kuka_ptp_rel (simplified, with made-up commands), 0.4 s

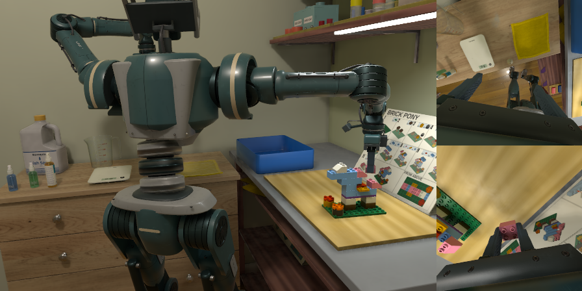R joints 31 91 -49 87 -88 72 -89, 348 -582 102, 0 0 -100, 100 -10 0, 30. L joints -20 134 40 108 132 -88 41, 380 259 402, 0 0 -100, 0 -100 0, 110. Torso joints 448. Base. Camera -897 -471 465, 92 32 -23, 32 -95 -4

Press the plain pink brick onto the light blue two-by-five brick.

R: PTP_REL {A1 6.07, A2 19.75, A3 -11.34, A4 20.50, A5 8.00, A6 -7.08, A7 -11.18}
R: GRIP(0.3)
L: PTP_REL {A1 -0.03, A2 0.07, A3 0.04, A4 -0.13, A5 0.05, A6 -0.06, A7 -0.05}
